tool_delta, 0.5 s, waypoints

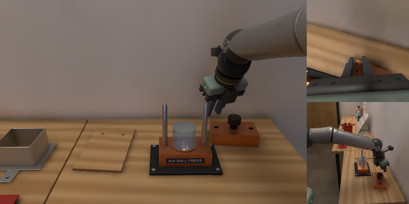R 164 337 694, -14 91 40, 95 0 32, 22. Base. Camera 409, -1 40 91, 100 2 0

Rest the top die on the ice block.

R455533457497498507543 B500500500
